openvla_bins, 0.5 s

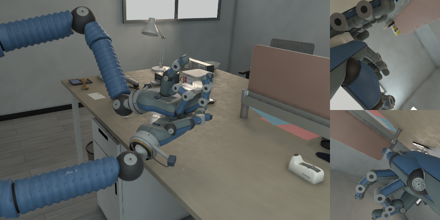R 68 -76 936, 30 -95 8, 42 20 88, 45, tips 92 165 119, 46 229 154, 7 244 163, -30 230 157. L 91 -120 912, 45 -67 -59, -73 -66 20, 64, tips 26 -30 198, 42 -120 200, 11 -120 200, -18 -65 107. Camera 625, 2 -93 -37

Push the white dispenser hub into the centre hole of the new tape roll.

129 127 129 131 131 128 74 128 128 128 128 128 128 129 128 128 128 129 127 127 128 126 123 125 130 106 128 128 128 128 128 128 128 128 128 128 128 128
